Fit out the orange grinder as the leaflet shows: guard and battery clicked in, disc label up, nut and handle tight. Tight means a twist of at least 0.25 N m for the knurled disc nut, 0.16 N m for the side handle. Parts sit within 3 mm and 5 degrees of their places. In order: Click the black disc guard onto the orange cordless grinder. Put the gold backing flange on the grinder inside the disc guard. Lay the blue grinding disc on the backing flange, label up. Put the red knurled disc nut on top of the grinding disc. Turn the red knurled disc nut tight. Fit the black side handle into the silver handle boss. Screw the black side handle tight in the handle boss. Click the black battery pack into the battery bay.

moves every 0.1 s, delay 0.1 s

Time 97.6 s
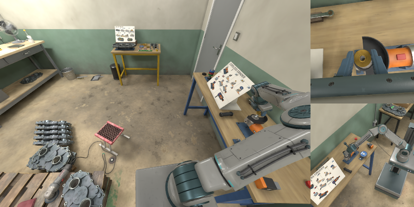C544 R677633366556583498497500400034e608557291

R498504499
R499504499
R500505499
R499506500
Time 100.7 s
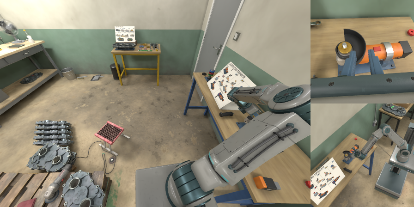C544 R661629355581554477487478403024e594546299

R482502483485502486500e496505518
R481506482483501487500e499509520
R480510482481501489500e501513522
R480512483480501491500
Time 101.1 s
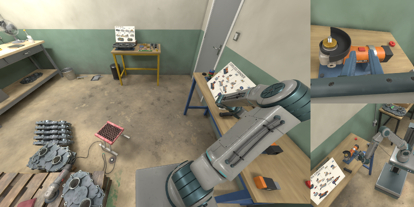C544 R653631348589532466480460410024e593549307

R480512483480501494500
R481512484480500496500
R481512485479500499500
R481513485479500501500
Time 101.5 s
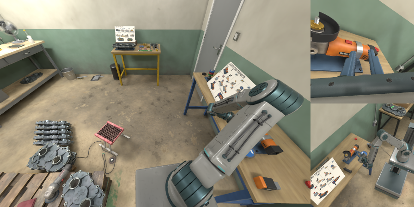C544 R646636342590515460477438425024e593554315

R482512486479500502500e491509521
R483512486479500503500e485506523
R483511488479500504500e483505523
R484511488480500506500e484505521
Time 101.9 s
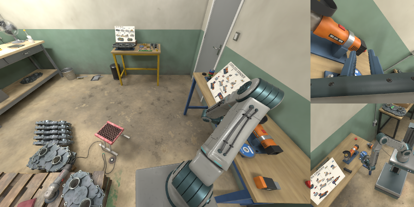C544 R639640336590506457480418446024e588557323

R485511488480500506500e485505520
R485511488480501507500e490507516
R485511489480501507500e492508514
R486511489481501508500e488506515
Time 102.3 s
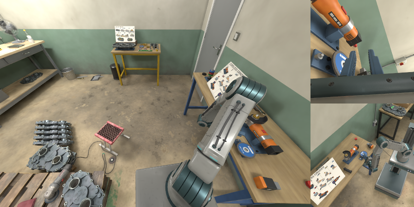C544 R633645331590502456488405471024e583559330

R486510490481500508500e488506515
R486510490482500508500
R489508491485501507500
R492506493489501505500
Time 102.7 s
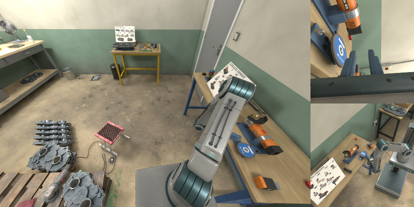C544 R627649327590500456498400495024e580562335

R496503497
R499501499498500501500
hold
hold
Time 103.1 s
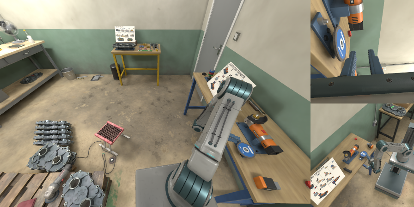C544 R627650326589500455500400501024e580563335

hold
R501512500
R503525499
R505537498e513535513
R508537496e514536511
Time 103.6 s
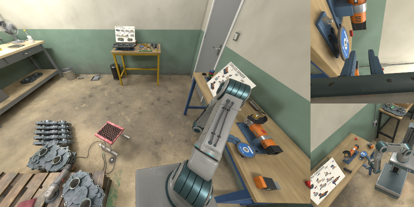C544 R627656326589500455500400501024e582571339

R513527493e514526504
R518512491
R518503490
R515500492
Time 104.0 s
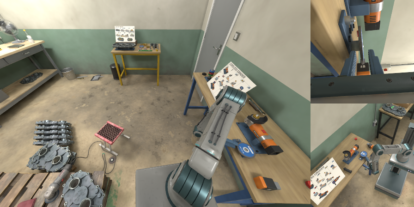C544 R633665323589500455500400501024e587577339

R508500496
hold
hold
R500500500500500500476
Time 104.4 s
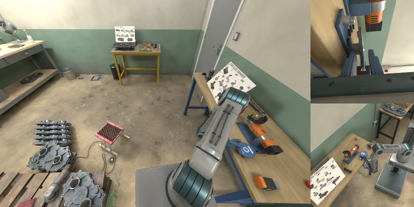C544 R636665322589500455500400500024e588577338

hold
hold
hold
hold
hold
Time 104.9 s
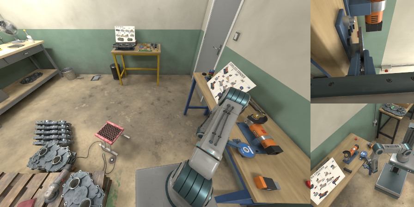C544 R636665322589500455500400500006e588577338

R501486502
R504472506
R511460516501499499500e491466486
R519457526e491467485
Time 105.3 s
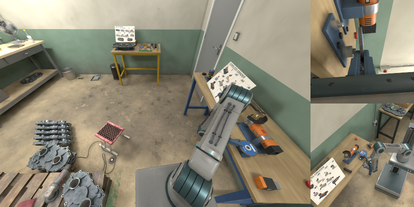C544 R638656325590500456500400500006e586569335

R524455533500499499500e490469485
R524456535e489473487
R525458536500498500500e491479489
R527461538e493485492
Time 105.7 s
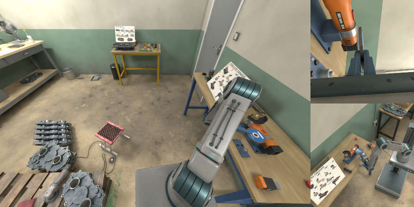C544 R647639338590500456500400500006e582558330

R530470542500498500500e498497499
R532481546e503510507
R534491549499498499500e507521513
R533497547500497499500e508526515
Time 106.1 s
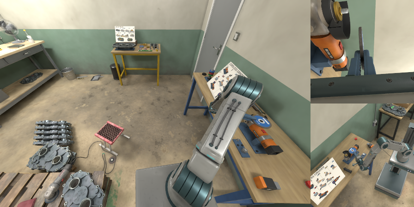C544 R660630356591500458500400500006e583560331

R527504538e508527514
R518509527500498500500
R509509514
hold
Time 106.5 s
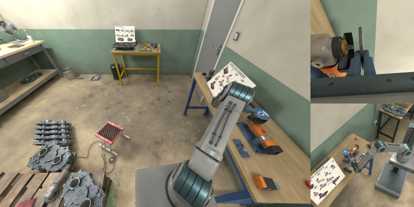C544 R668632368591500460500400500006e585569336

hold
R500500499
hold
R500501500
R499502501
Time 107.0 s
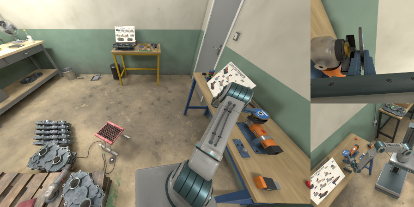C544 R668632368592500460500400500006e585570336

R498504502
R497504502
R498504502
R499505501
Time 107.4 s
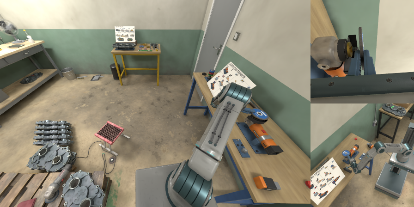C544 R667634369592500460500400500006e585571337

R500506500
R499506500
R499505500
R500505500
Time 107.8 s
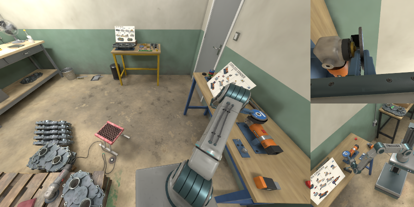C544 R667636369592500460500400500006e585573338

R500505500
R500505500
R500505500
R500505500
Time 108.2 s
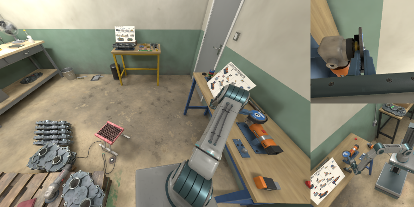C544 R667638369592500460500400500006e585574338

R500504500
hold
hold
R500500500500500500513
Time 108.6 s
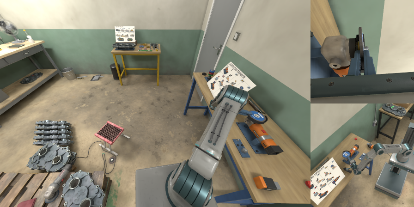C544 R667639369592500460500400500006e586575339

hold
hold
hold
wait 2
R487500505
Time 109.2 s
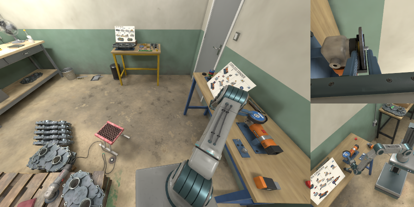C544 R667639369592500460500400500019e586575339

R476497510e492495503
R474482509502500501500
R485465499504500503500
R499457486509501505500
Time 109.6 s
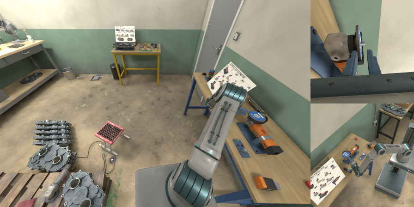C544 R659633371592502460501400498019e582568337

R509462476512501507537
R516476468515502508500
R518490464517502509500e508467460
R518500462518503510500e510474460
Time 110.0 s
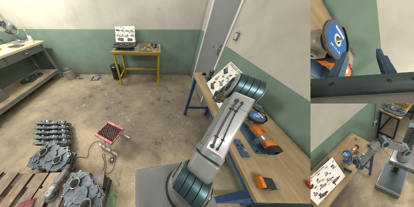C544 R664622360590519461512403478056e582552324

R519504462518503511500
R519506463517504511500
R518507463517504511500
R517511463517505511500
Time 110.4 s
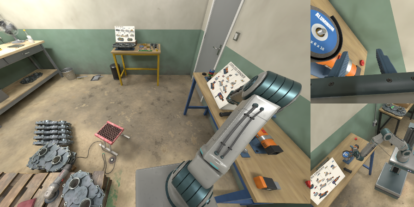C544 R672624345583542463524414455056e585544309

R517513463517506511500
R517515463516507511500
R518514463516507511500e511495468
R517515463516508511500e513497468
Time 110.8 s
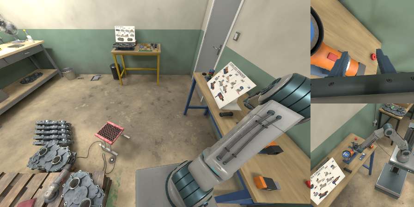C544 R679630330572562468531430435056e588540297

R517514463516508512500
R517515464515508512500
R517515464514509512500
R516515463513510512500
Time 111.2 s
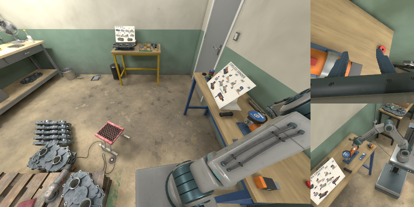C544 R686636316557578475531451419056e594541285

R516516463513510513500
R516517463513510513500
R516518464513510513500
R516518464512511513500
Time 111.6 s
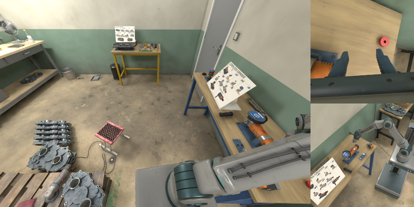C544 R692643301539591483526472408056e602547272

R515518464511511513500e524528465
R516518463510512514500
R516517463509512514500
R516517465509512514500
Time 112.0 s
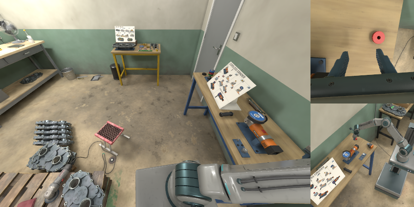C544 R699650286518598492514489402056e612559260

R515516466508511514500
R512514472506509512500
R508510480504507508500
R503505490502504504500
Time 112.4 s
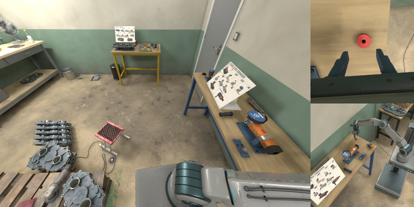C544 R703656275501600499501499400056e619574255

hold
hold
hold
hold
